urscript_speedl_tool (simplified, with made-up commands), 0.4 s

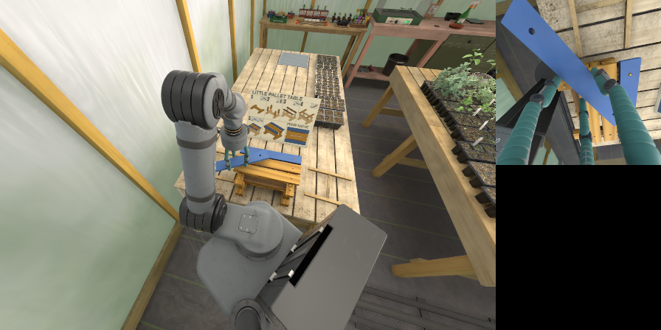R -53 615 459, -1 100 1, -30 -2 96, 71. Base. Camera 834, 0 81 59, 100 0 0

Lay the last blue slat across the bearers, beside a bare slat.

speedl(in_tool([-0.146, -0.186, 0.015, 0.01, 0.02, 0.67]), a=5)
rq_move(134)
set_base([0.000, 0.000, 0.000])
